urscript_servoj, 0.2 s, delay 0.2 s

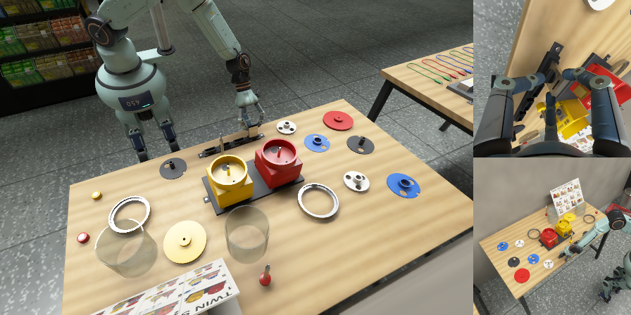R joints -51 52 93 -71 29 113, 443 427 62, 50 0 -87, 87 0 50, 36, tips 0 -22 144, 26 12 145, -25 11 145. Torso joints 291. Base. Camera 1110 97 718, -61 23 -76, 39 92 -3
servoj([-0.8865, 0.9024, 1.6148, -1.2349, 0.5106, 1.9695])
rq_move(190)
set_thumb([0.000, -0.022, 0.144])
set_index([0.026, 0.012, 0.145])
set_middle([-0.025, 0.011, 0.145])
set_torso([0.291])
set_base([0.000, 0.000, 0.0000])

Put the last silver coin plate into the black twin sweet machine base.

servoj([-0.8806, 0.8522, 1.5921, -1.1184, 0.5354, 1.8303])
rq_move(217)
set_thumb([0.000, -0.021, 0.143])
set_index([0.017, 0.009, 0.143])
set_middle([-0.014, 0.009, 0.142])
